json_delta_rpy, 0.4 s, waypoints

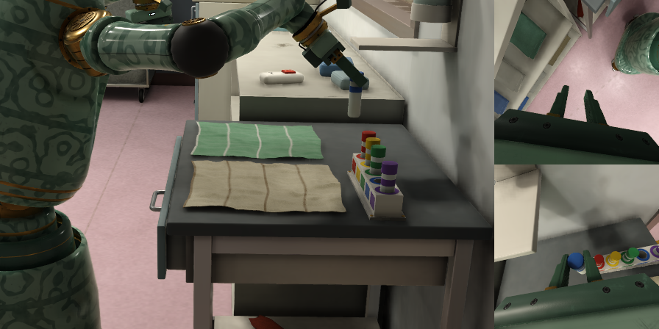R 587 -463 972, 66 -32 -68, -44 -90 -1, 26. L 422 198 921, 17 0 -99, -99 0 -17, 30. Base. Camera -284 -1596 1258, 46 83 -32, 88 -48 3

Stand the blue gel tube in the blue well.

{"right": {"position": {"x": -55.6, "y": -155.9, "z": 5.0}, "rotation": {"roll": -0.3, "pitch": -0.5, "yaw": 0.0}, "grip": 0.21}, "left": {"position": {"x": -0.1, "y": 0.0, "z": 0.1}, "rotation": {"roll": 0.1, "pitch": 0.0, "yaw": 0.0}}}
